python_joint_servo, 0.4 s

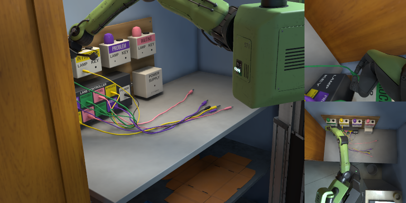R joints -48 130 75 12 85, 603 -528 1038, 23 -45 -86, 84 54 -6, 0, tips 18 35 107, 19 56 108, 7 44 65, -10 42 58. Torso joints 709. Base. Camera 587 816 1455, -24 -90 -36, -96 28 -6
arm.servo_j([-0.841, 2.271, 1.312, 0.216, 1.488])
arm.gripper.move(0.000)
arm.move_thumb(0.018, 0.035, 0.107)
arm.move_index(0.019, 0.056, 0.108)
arm.move_middle(0.007, 0.044, 0.065)
arm.move_ring(-0.010, 0.042, 0.058)
torso.move(0.709)
base.move(0.000, 0.000, 0.000)

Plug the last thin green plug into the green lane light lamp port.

arm.servo_j([-0.874, 2.296, 1.242, 0.275, 1.499])
arm.move_thumb(0.018, 0.039, 0.105)
arm.move_index(0.020, 0.052, 0.106)
torso.move(0.704)
